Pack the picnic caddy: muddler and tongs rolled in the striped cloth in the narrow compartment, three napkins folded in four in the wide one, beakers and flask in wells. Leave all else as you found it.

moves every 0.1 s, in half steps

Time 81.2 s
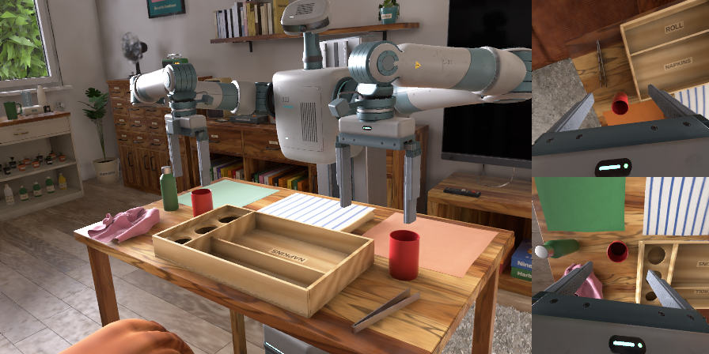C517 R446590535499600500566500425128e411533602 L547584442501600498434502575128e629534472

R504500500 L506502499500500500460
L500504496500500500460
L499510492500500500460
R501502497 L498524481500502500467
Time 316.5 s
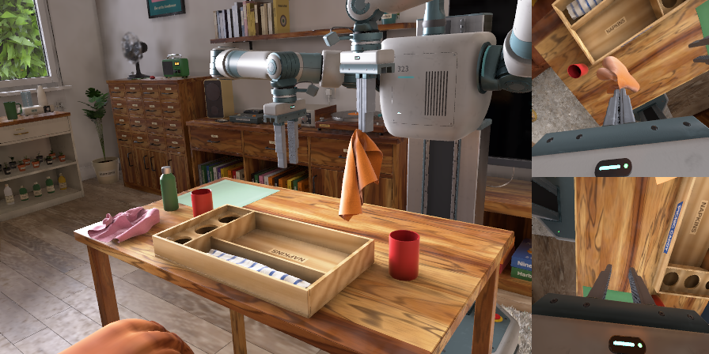C517 R511587548500600500435500424040e469520621 L554556499500600500451500587002e631475465

R472500500 L464488491500452500500
R472502500 L464488491500452503500
R476500499 L468488493500456503500
R479500499 L474490493498462501500
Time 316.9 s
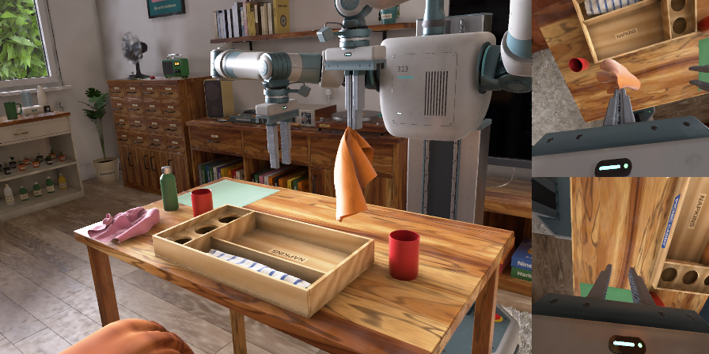C517 R506587548500600500435501424040e469520624 L548554497500600500430500571002e627473468

R487500500 L483494496500474500500
R493502501 L490498498500484500500
R497502500 L496500498
hold
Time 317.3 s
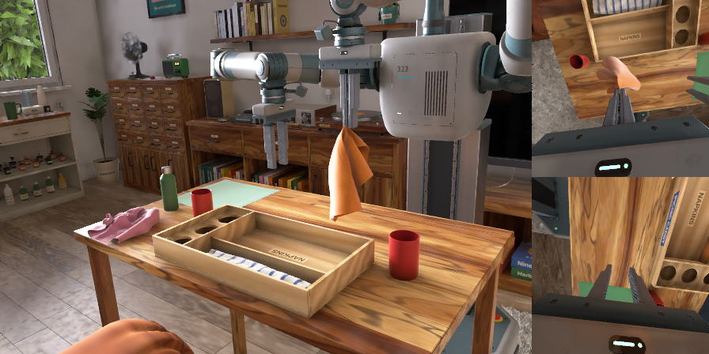C517 R504587548500600500435500424040e469521625 L546553497500600500423500564002e625472470

hold
hold
hold
hold
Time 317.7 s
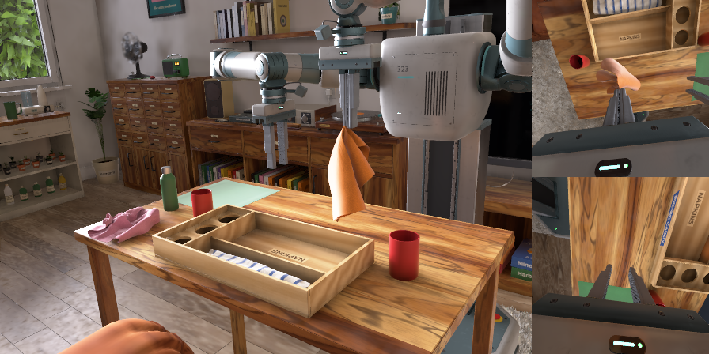C517 R504587548500600500435500424040e469521625 L545553497500600500423500564002e625472470

R503500500 L506500501
R504500499
hold
hold
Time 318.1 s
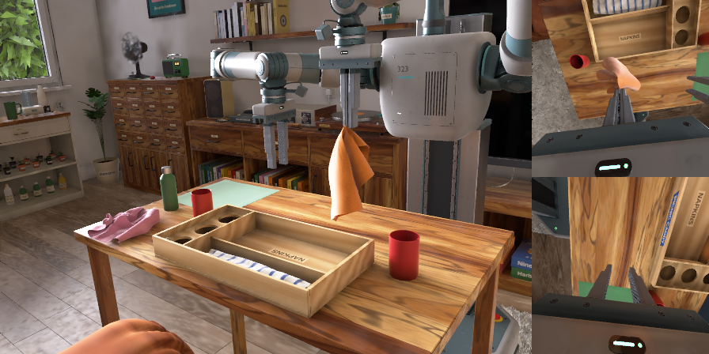C517 R504587548500600500435500424040e469521625 L546553497500600500423500564002e625472470

R503500500
hold
hold
hold
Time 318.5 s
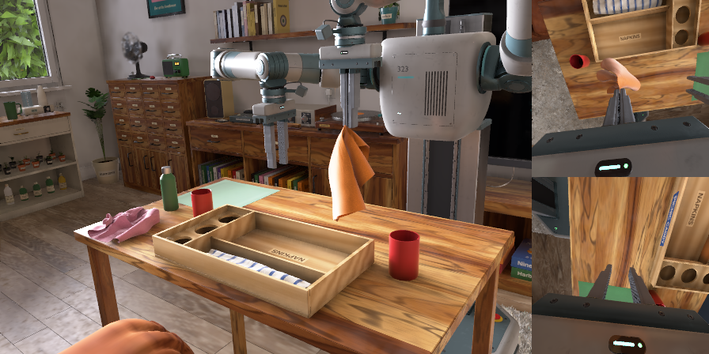C517 R504587548500600500435500424040e469521625 L546553497500600500423500564002e625472470

hold
hold
hold
hold
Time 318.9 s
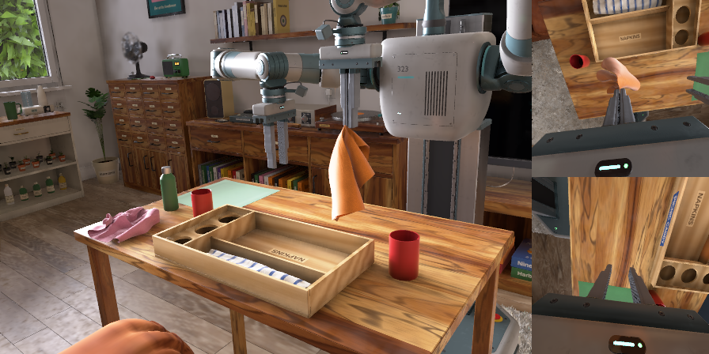C517 R504587548500600500435500424040e469520625 L546553497500600500423500564002e625472470

hold
hold
hold
hold
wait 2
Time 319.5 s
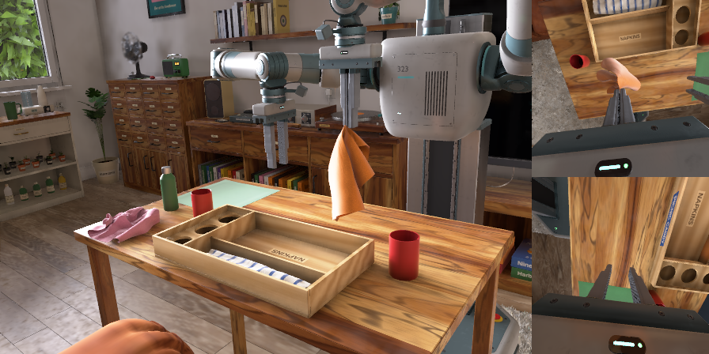C517 R504587548500600500435500424040e469521625 L546553497500600500423500564002e625472470

hold
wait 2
L504504502
L504510505
L505522512e494496505
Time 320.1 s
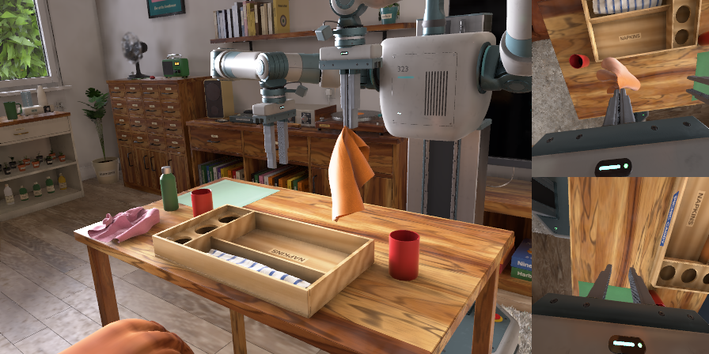C517 R504587548500600500435500424040e469521625 L546554497500600500423500564002e625472470

L505534519
L507548528
L508556532
L511562535
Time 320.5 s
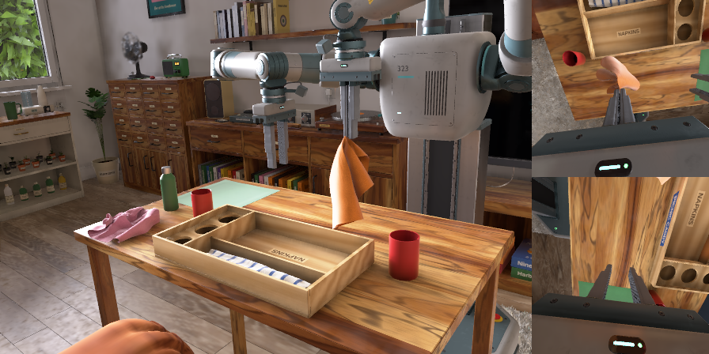C517 R504587548500600500435500424040e469520625 L547561501500600500423500564002e623473470

L513564538
L518564537e483510504
L519564539e482508507
L521564537e482506507
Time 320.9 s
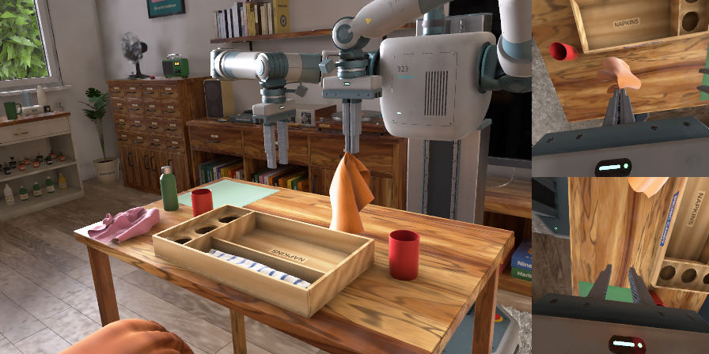C517 R504587548500600500435500424040e469520625 L549572507500600499423500564002e619475471

L523564541
L525564539
L523564538
L523564538
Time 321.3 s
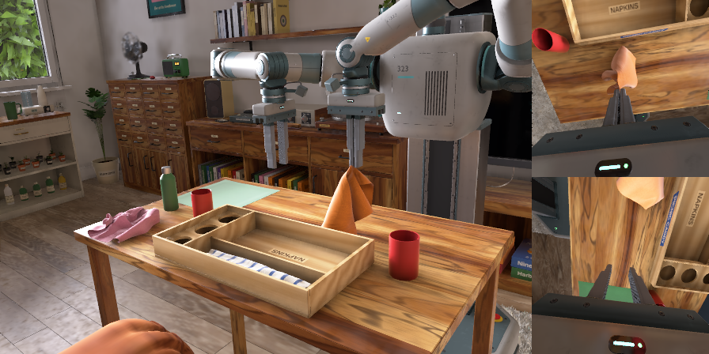C517 R504587548500600500435500424040e469520625 L552582514500600500423500564002e615477471

L523564538
L525562539
L525562539e473508514
L524560542
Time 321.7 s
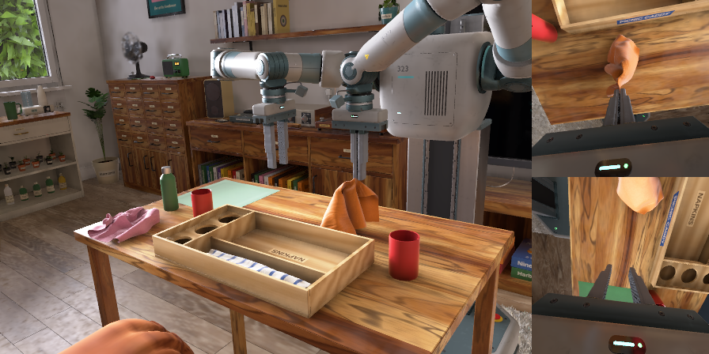C517 R504587548500600500435500424040e469520625 L556592520500600500423500564002e610481473

L526560541
L527560542
L527560542
L527558542
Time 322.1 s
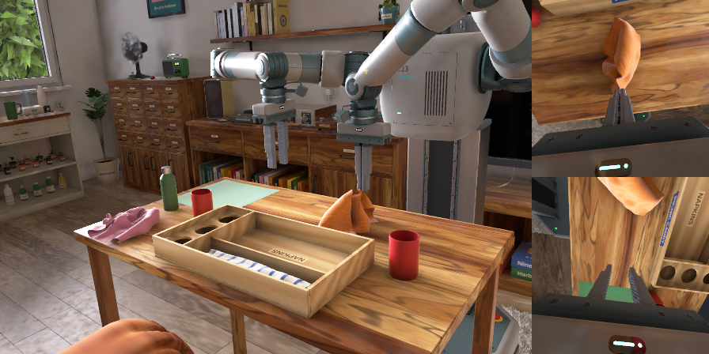C517 R504587548500600500435500424040e469520625 L560602527500600499423500564002e604483476

L529558544
L529556544e463514528
L530556543
L529550538
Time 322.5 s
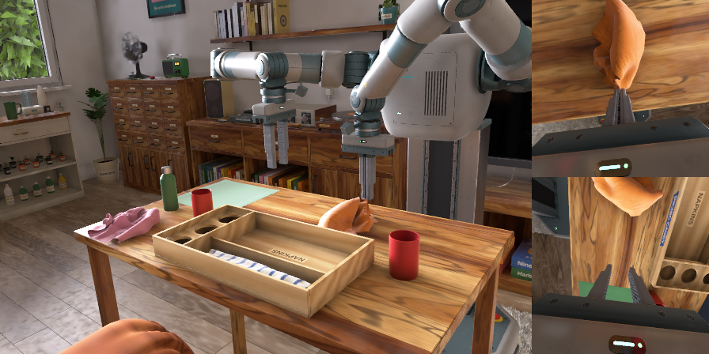C517 R504587548500600500435500424040e469520625 L564611534500600499423500564002e597487481

L527542532
L521530522
L514520514
L509510508
